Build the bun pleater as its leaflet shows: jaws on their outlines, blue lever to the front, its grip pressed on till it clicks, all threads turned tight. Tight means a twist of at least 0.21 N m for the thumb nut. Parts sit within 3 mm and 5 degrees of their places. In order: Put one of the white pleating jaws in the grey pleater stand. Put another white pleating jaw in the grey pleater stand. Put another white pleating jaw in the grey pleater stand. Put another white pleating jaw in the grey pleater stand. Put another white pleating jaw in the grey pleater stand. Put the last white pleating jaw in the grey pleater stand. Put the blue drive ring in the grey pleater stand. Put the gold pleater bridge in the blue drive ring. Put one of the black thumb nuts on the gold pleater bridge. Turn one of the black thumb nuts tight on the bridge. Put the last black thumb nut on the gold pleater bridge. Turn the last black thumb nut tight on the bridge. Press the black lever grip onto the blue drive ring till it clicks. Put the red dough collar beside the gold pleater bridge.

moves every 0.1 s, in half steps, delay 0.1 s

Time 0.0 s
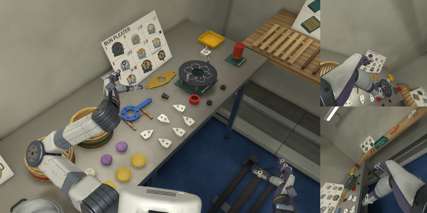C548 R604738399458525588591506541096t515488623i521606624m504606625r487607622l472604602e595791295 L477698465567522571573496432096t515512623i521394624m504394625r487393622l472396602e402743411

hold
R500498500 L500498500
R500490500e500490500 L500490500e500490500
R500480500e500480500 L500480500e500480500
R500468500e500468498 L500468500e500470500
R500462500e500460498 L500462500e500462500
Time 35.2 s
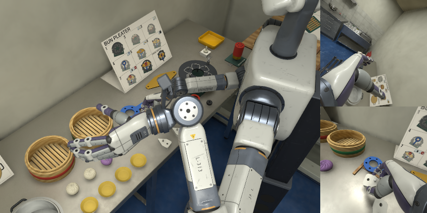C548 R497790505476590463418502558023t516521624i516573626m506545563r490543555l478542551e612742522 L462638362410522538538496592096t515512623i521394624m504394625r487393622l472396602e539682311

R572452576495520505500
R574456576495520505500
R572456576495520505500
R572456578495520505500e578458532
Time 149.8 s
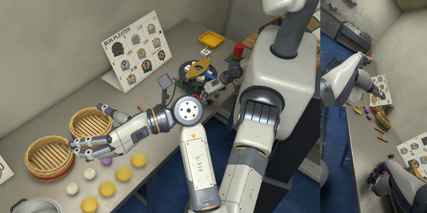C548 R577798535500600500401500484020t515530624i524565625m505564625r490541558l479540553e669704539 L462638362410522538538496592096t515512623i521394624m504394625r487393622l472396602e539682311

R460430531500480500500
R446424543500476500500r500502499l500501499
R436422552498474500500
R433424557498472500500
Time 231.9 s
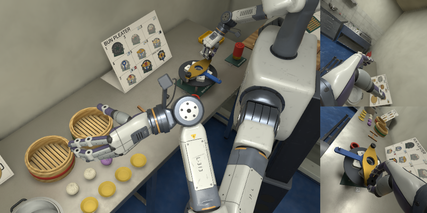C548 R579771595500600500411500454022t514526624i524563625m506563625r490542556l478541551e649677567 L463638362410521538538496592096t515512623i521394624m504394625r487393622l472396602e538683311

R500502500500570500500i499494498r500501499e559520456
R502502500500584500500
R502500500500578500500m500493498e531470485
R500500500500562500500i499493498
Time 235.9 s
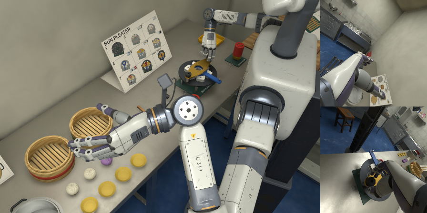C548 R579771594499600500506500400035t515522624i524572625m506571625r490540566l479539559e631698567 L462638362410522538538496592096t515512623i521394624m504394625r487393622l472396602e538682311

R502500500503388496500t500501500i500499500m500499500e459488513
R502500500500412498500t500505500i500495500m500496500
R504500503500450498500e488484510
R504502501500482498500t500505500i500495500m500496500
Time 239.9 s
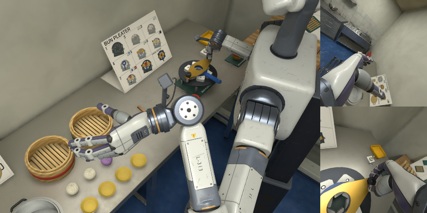C548 R579771595500600500515500599021t515527624i524562625m505564625r490543556l478542551e648730528 L463638362410522538538496592096t515512623i521394624m504394625r487393622l472396602e538683311

R502500498500484500500t500499500i500501500m500501500
R502500500500448498500t500498500i500502500m500502500
R500500500500412498500t500496500i500504500m500504500e585422527
R500500500500390500500t499494500i500508500m500506500r500498502l500499501
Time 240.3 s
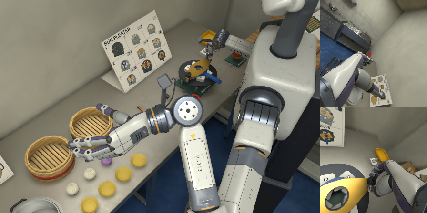C548 R579771595501600500491500600025t516525625i524565625m505566626r490543556l478542551e652727528 L462638362410522538538496592096t515512623i521394624m504394625r487393622l472396602e538683311

R502498500498390502500r500499504l500499503
R500498500500400502500t499499500i500504500m501503500r500498507l501497504
R498498500500414502500l501499506
R498498500500422502500t500502500r500500504l500500504
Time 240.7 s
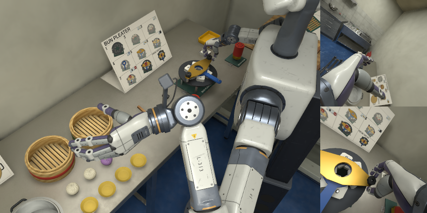C548 R580771595501600500427500569036t515521625i524572625m506571626r490541561l479539554e668704540 L463637362410521538538496592096t515512623i521394624m504394625r487393622l472396602e538683311

R498498502500432502500r500500502l500500503e484406568
R497498504500440502500r500500502l500500502e484462534
R500498502500444500500e489516504
R500498500500440500500l500500502e488552488
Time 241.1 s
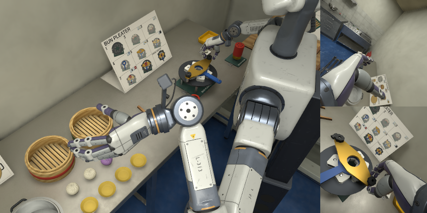C548 R579771595501600500404501529034t515522625i524571625m506571626r490541564l478539558e666686552 L462638362410522538538496592096t515512623i521394624m504394625r487393622l472396602e538683311

R500500498500426500500r500499501e473570489
R498500500500410502500
R498500500500398502500r500499501
R498500502500392500500
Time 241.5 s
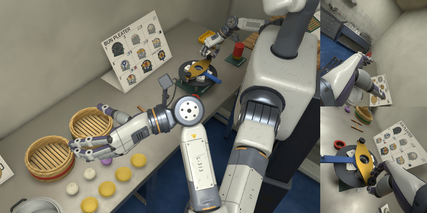C548 R580771594500600500403500474034t515522625i524571625m506571626r490540566l478539560e661697552 L463637361410521538538496592096t515512623i521394624m504394625r487393622l472396602e538683311

R500500502500388500500
R502500502500386498500
R504500501500390498500
R504498501502392498500
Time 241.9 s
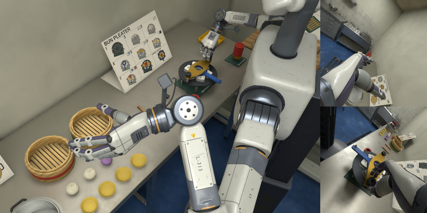C548 R579771594499600500450499413034t515522625i524571625m506571626r490540566l478539560e644697563 L462638362410522538538496592096t515512623i521394624m504394625r487393622l472396602e538683311

R504500503502390498500e421506523
R504500503503388496500
R504500503503388496500
R502502502503388496500t500502500i499498500m500498500e459488515
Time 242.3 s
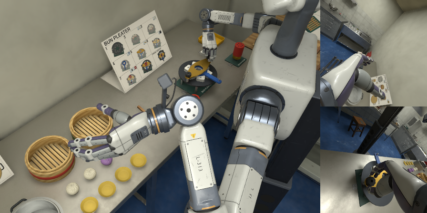C548 R579771594499600500525500403034t515522625i524571625m506571626r490540566l478539560e628698567 L462638362410522538538496592096t515512623i521394624m504394625r487393622l472396602e538682311

R502502502503412496500t500506500i499495500m500494500
R504500503500452498500i500495500
R504500501500482498500t500505500i500495500m500494500e497492504
Rt500500499i500495500m500494500
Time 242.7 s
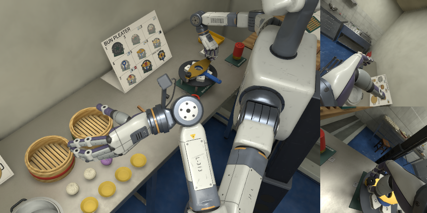C548 R579771595499600500569500428026t515526625i524567625m506566626r490540566l478539560e623697569 L462638362410522538538496592096t515512623i521394624m504394625r487393622l472396602e538683311

R502500500500528500500i500495500m500494500e503490505
R500500500500572500500i500494499m500499499
R500502502500604500500t500508499i500499499m500498498l501500499
R500502502500614500500t501514498i499498499m499495497r500500498l501500497
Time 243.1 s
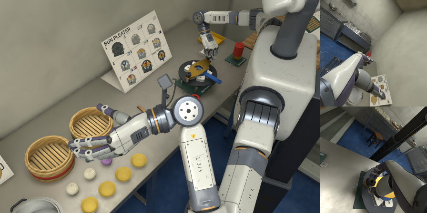C548 R580771594500600500544500410024t515524624i524563626m507564626r490540566l478539560e623695570 L462638361410522538538496592096t515512623i521394624m504394625r487393622l472396602e538683311

R500500502500612502500t502518496i499495498m499492497r500500497
R500500500500608502500m499491497
R500500500500596500500t502515496i499493498r500500497l501500497
R498500500500578500500r500500497
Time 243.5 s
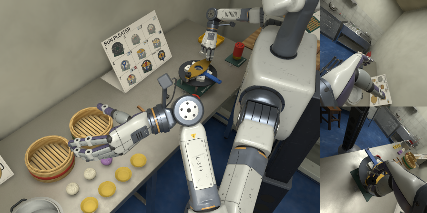C548 R580771595500600500468500405021t514528624i524563625m506565626r490540563l479539557e634690569 L463638362410522538538496592096t515512623i521394624m504394625r487393622l472396602e538683311

R498500500500560500500
R498500500502554502500r500500497l500500498
R498500500502552502500e534458494
R498500498500554500500t502515496r500501497l500500498e542486483
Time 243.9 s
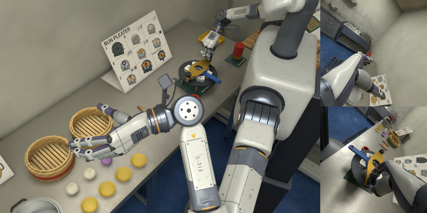C548 R579771595500600500431500428021t515527624i524563625m506564626r491540560l479539554e642680569 L462638362410521538538496592096t515512623i521394624m504394625r487393622l472396602e538683311

R500500498500556500500e552514473
R500500500500556500500e560530460
R500500500500560502500r499501499l500501499e561536454
R500500500500572500500e559528452
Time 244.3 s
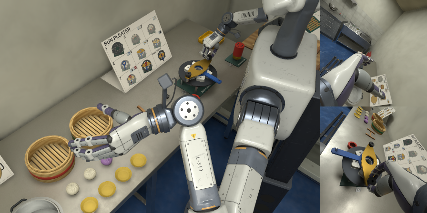C548 R579771595501600500408500460021t515527624i524563625m506564626r491540558l479539553e652681564 L463638362410522538538496592096t515512623i521394624m504394625r487393622l472396602e538683311

R502502500502584500500
R502500502502580500500r500501499l500501499
R502500500500562500500e514460500
R500502500500550500500e511478498
